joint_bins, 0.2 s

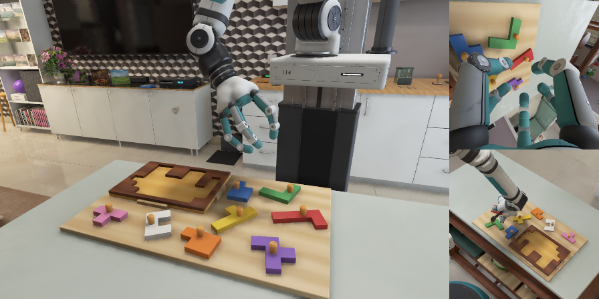R joints 22 29 124 51 50 -109, 477 -2 161, 9 61 -79, 68 54 50, 55, tips 0 -43 147, 31 -10 147, 19 26 147, -19 26 147, -31 -10 147. Torso joints 744. Camera 1006 219 376, -79 -47 -38, -50 87 -3

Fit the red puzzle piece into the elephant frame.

101 130 122 104 109 134 56 128 134 129 123 130 129 125 123 129 131 123 129 133 130 129 128
